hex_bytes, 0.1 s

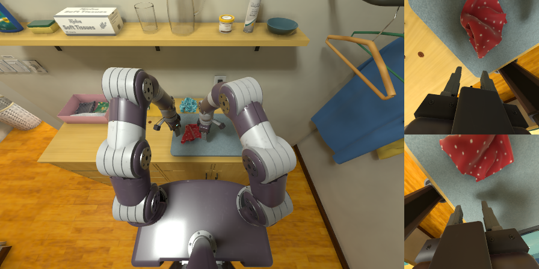R 22 664 426, 1 100 -3, 30 2 95, 46. L -158 648 437, 0 100 1, 65 0 -76, 46. Base. Head 0 57. Camera 1679, 0 84 54, 100 0 0

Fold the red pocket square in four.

8678068498047FD72C82B800800800800800800822800800800800800
